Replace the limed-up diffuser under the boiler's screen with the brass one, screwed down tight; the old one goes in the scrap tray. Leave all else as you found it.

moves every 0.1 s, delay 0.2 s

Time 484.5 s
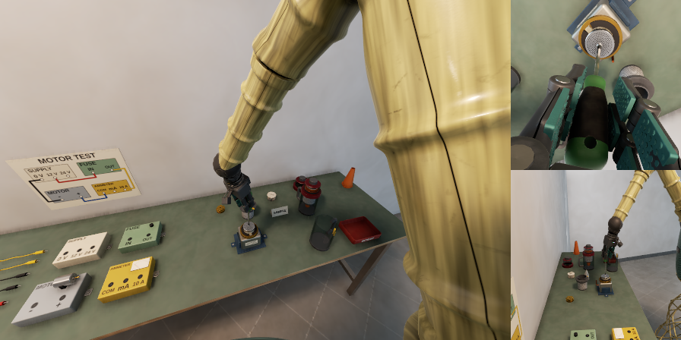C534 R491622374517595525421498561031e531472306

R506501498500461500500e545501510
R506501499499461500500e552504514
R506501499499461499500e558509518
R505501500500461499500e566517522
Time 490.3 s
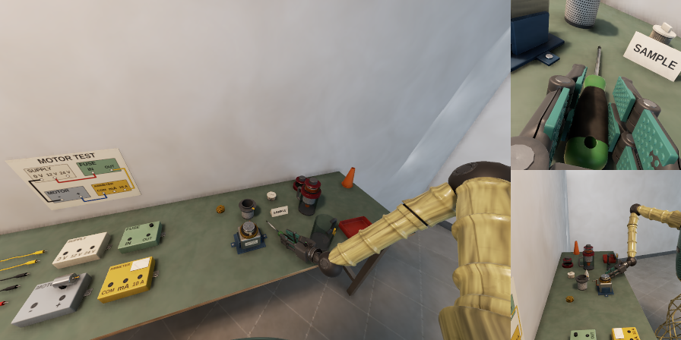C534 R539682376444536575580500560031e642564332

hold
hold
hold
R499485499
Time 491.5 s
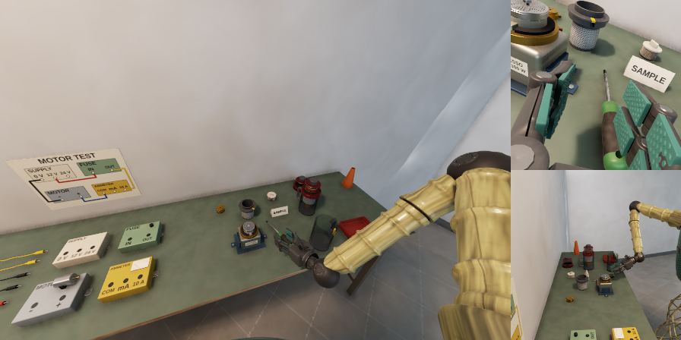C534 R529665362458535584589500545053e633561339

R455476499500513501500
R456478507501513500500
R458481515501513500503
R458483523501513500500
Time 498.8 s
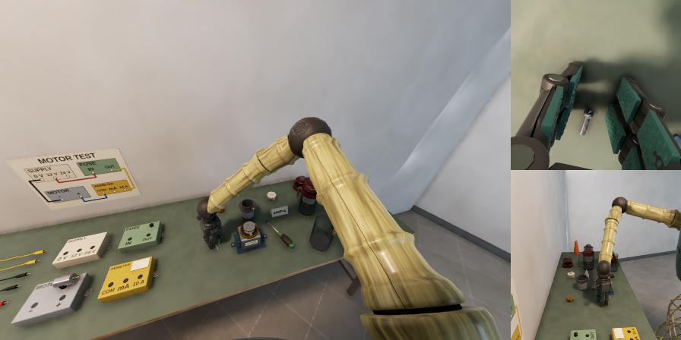C534 R451685374498600502579501561039e539546360

R500486500
R500470500502501500506
R502457500505502503500
R506453499509503507509e512449483
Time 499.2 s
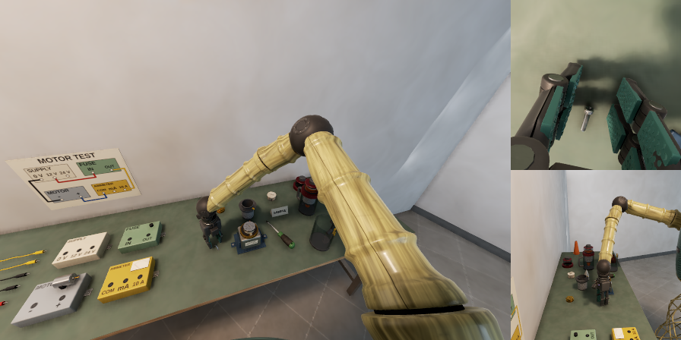C534 R451679373498600503580500560044e540541359

R510451499512504509500e510439476
R515454499514505509507e510439472
R522463498514506509500e512447472
R530473496514505509508e520461478
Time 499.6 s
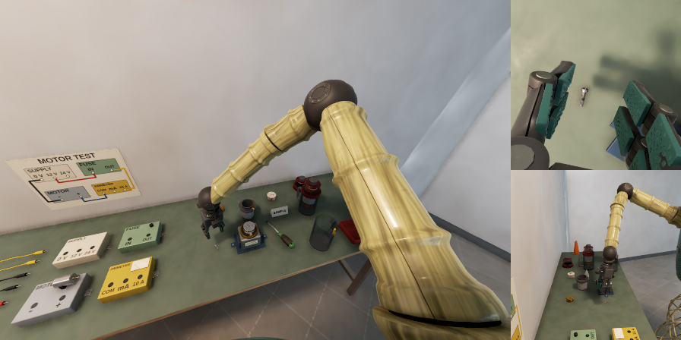C534 R455659374486597521583500555059e545516349

R536481496513505508500e537481490
R540487496512505507500
R543490497513505507507
R547489496515505508500
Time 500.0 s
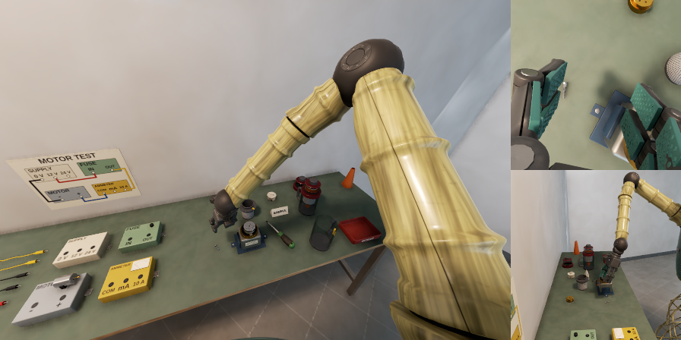C534 R468650372478589539587500550067e555506344

R550487495517505508508
R550483495517506508500
R543484496515505507500e557520492
R524491498509503503500e529510495
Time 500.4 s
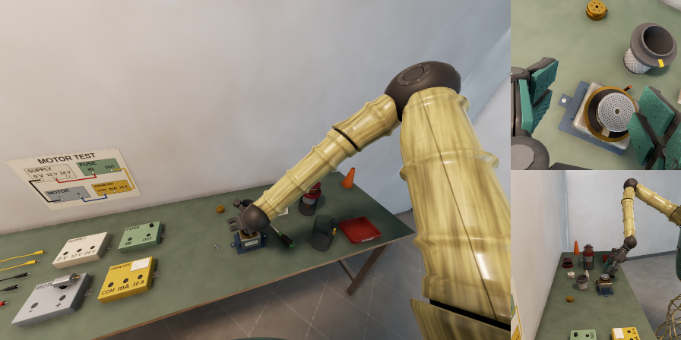C534 R491643369471573562591501542082e593517344

R506498500
hold
hold
hold
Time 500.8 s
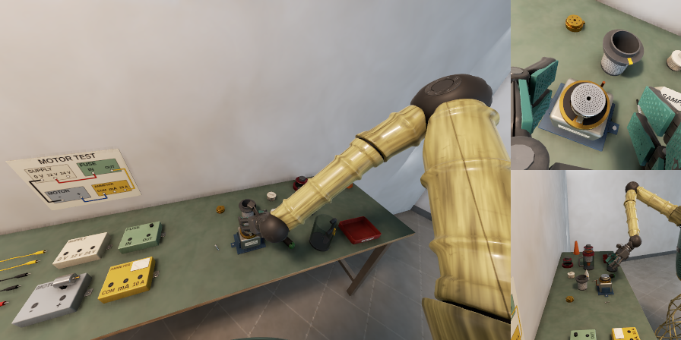C534 R498641369470567568592500540082e601519342

hold
R501500501
R502501501
hold
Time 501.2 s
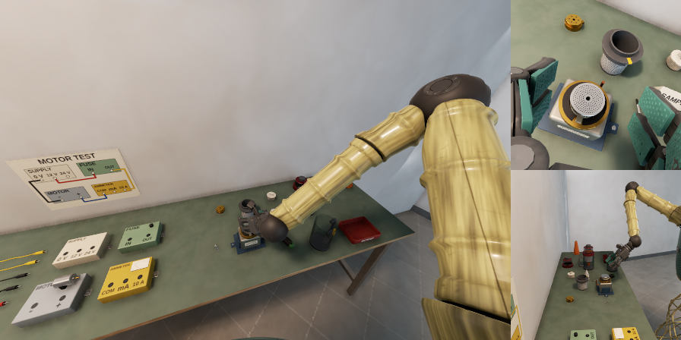C534 R498641369470567568592500540082e601519343

hold
hold
hold
R495512509500500500493
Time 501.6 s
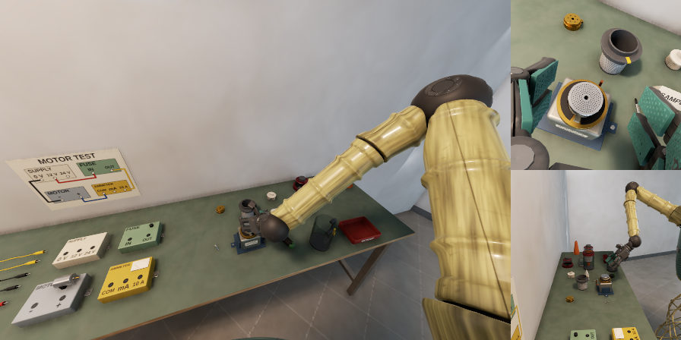C534 R498641369470567568592500540082e601520342

R491525518500500500489
R490529520
R492526516
R495520509
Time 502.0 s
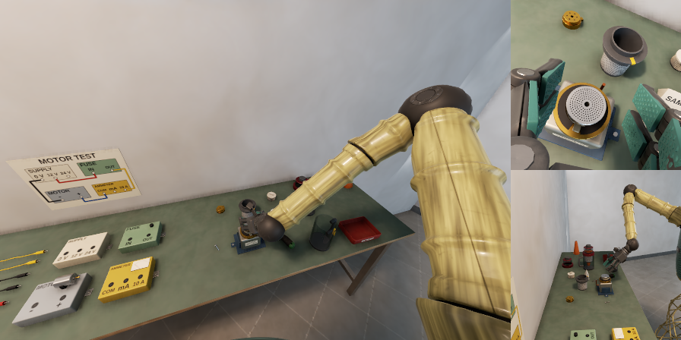C534 R495650375471567568592500540071e598527347

R498516504e494514507
R499509502e496507504
R499503500e499502501
hold
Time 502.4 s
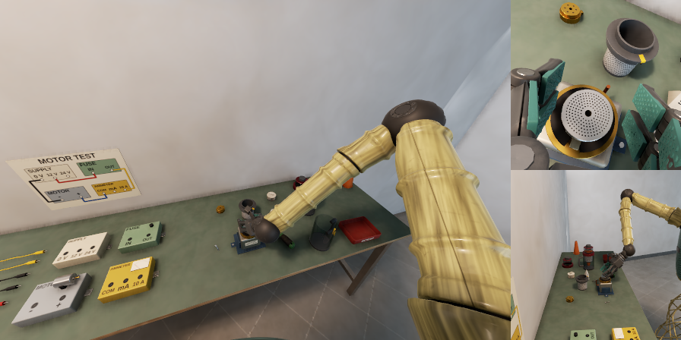C534 R494657378470567568592500540071e595533351

R500499499500500500460
R500499500500500500460
R500500500500500500460
R500501500500500500460
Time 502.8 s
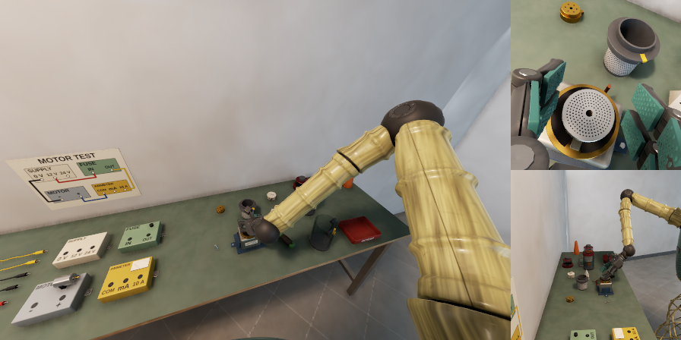C534 R494656378470567568592500540053e595533351

R500500500500500500490
R500500500500500500490
R500501500500500500490
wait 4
R500492500
R499483499
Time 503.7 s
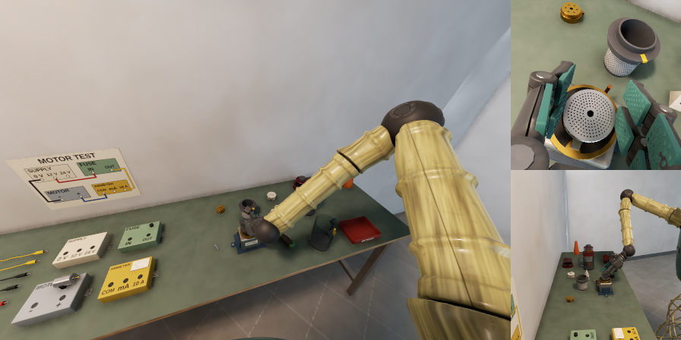C534 R494656378470567568592500540052e595533351

R495478494500499500500
R489479487500498500500
R479484477500496500500e482485499
R470489468500495500500
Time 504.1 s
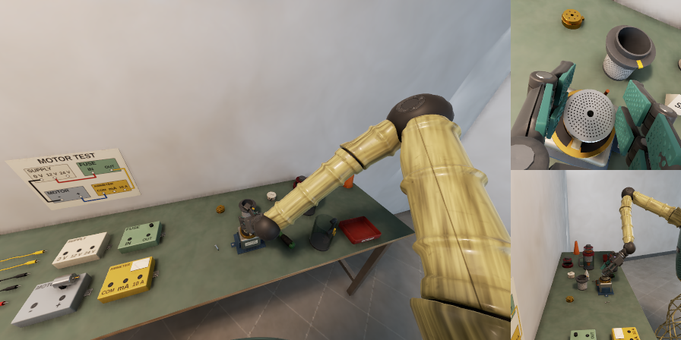C534 R492649376469567568591500541052e595527348

R466494463500494500500
R467501462500494500500
R471511467500493500500
R476521473500493500500e468521514
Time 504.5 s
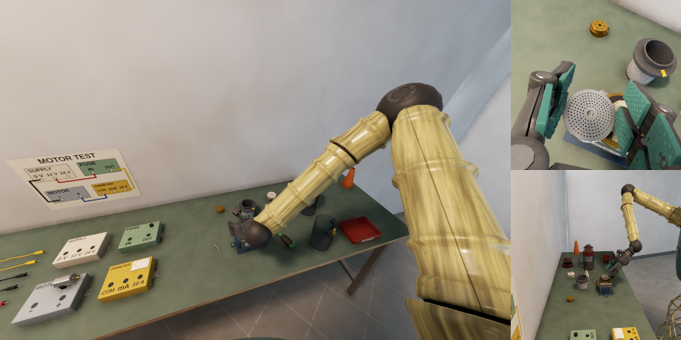C534 R480645362464567565588500548052e582525351

R481533479500494500500e473532517
R485542484500494500500e478542518
R488546486500493501500e481546516
R490546487500493501500
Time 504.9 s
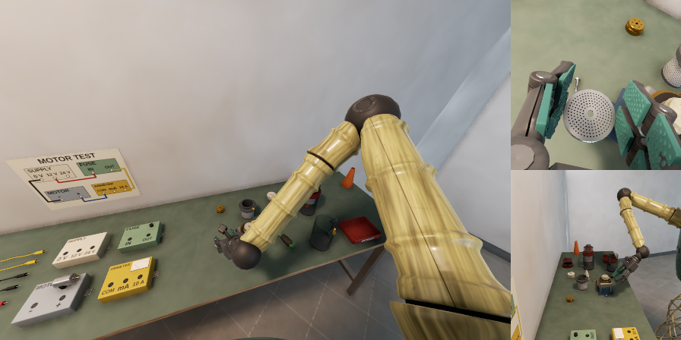C534 R470657351459567562583499556052e570538359

R492540490500495500500
R495533494
R498526497
R500520499500499500500e496517503
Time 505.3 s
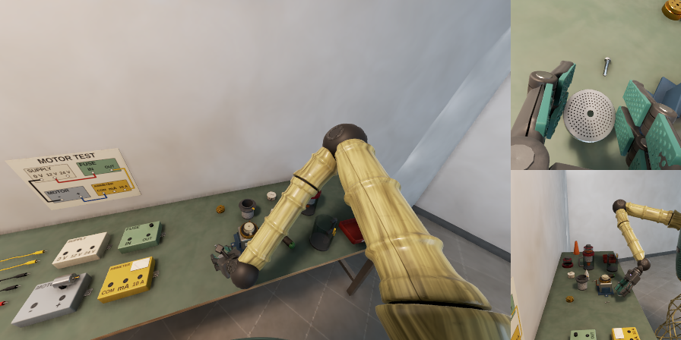C534 R466675346453566558578500563052e564556363

R500511500
R500504499
hold
hold
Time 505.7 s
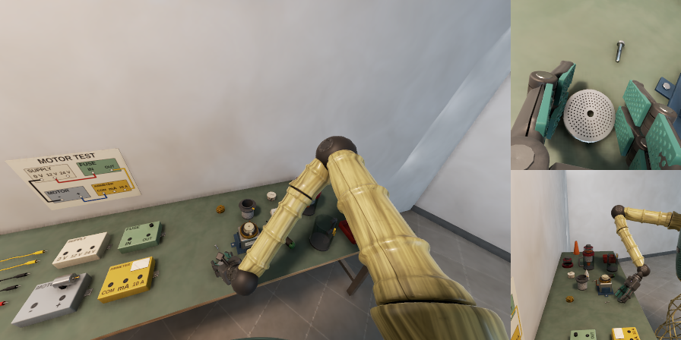C534 R465682346453566558577500563052e562561364

R500501500499500500517
hold
hold
hold
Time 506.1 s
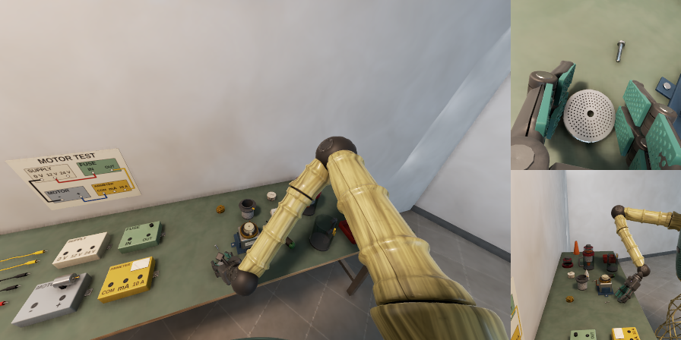C534 R465682346453566558577500563057e562561364

hold
hold
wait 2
R498499499
hold
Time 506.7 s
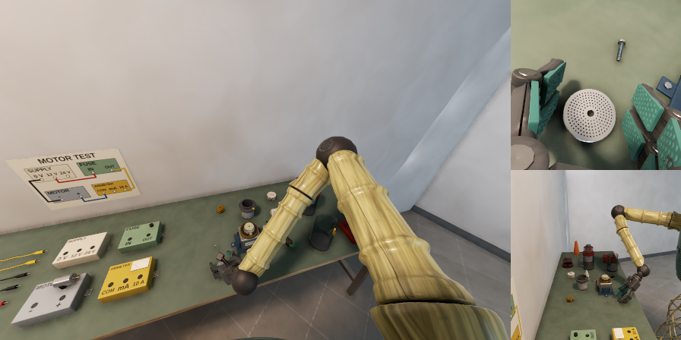C534 R466683346453567558577500563070e563561364

hold
hold
R500485500
R500469500500501500503
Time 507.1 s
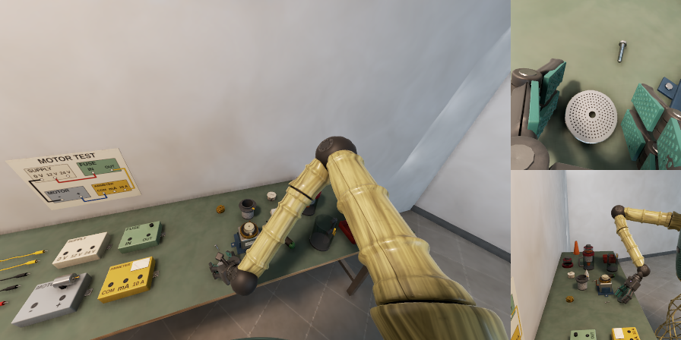C534 R465683346453567558577500563069e562561364

R502460501500502500500e505462492
R506456504501504500500
R513457510500506500500
R520462515500507500504
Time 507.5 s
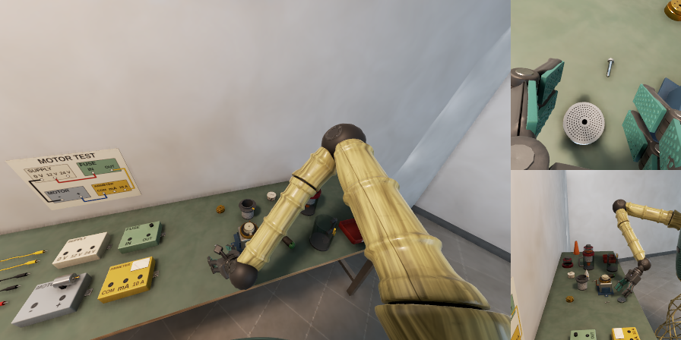C534 R467666347455566560580500561073e566546361

R529470522500508500500e531467485
R535477527500508500503
R538481529500508500500
R540482529500508500500
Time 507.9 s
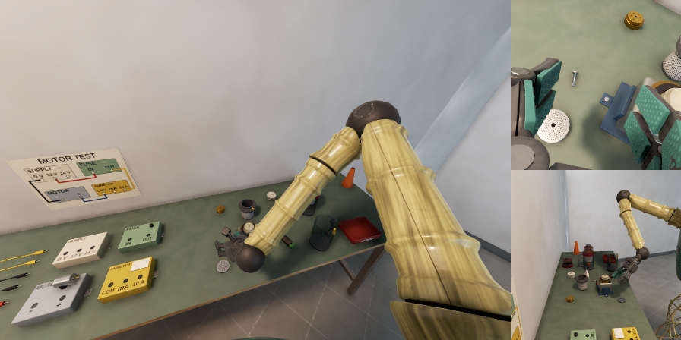C534 R478653356462566564586500551080e580532355

R540479529500508500500e540477477
R536479527500507499500
R520486516500504499500
R506496505500502500503
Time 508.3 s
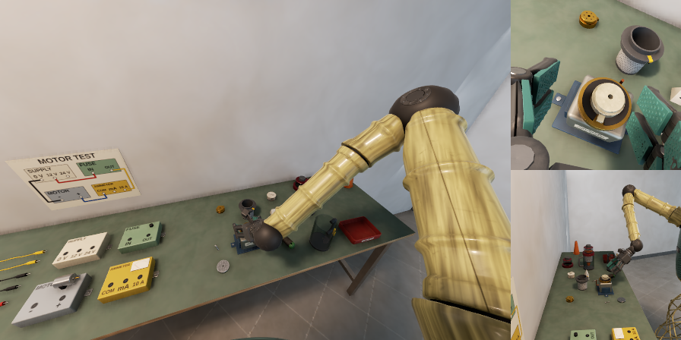C534 R495644368469567568591501541080e598522345

hold
hold
hold
hold
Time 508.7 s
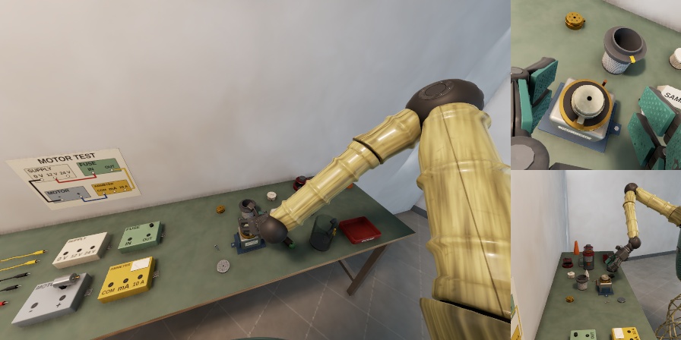C534 R497643369470567568592501540083e600522344

R496513509501500499491
R493525518501500499485
R492529519
R493525515
